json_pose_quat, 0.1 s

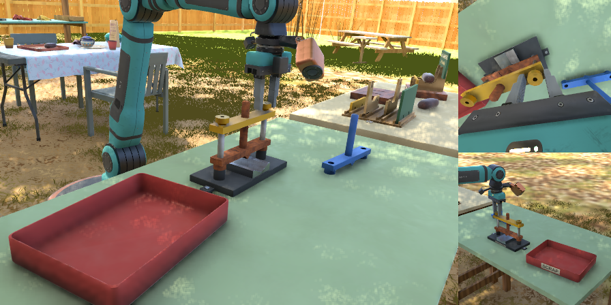R 757 31 157, 0 0 -100, -6 100 0, 38. Base. Camera 1402 -653 372, -70 63 -35, 65 76 6
{"arm": {"position": [0.757, 0.031, 0.157], "rotation": [0.001, -0.029, 1.000, -0.001], "gripper": 0.038}, "base": [0.000, 0.000, 0.000]}

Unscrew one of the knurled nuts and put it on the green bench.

{"arm": {"rotation": [0.001, 0.281, 0.960, -0.002]}}
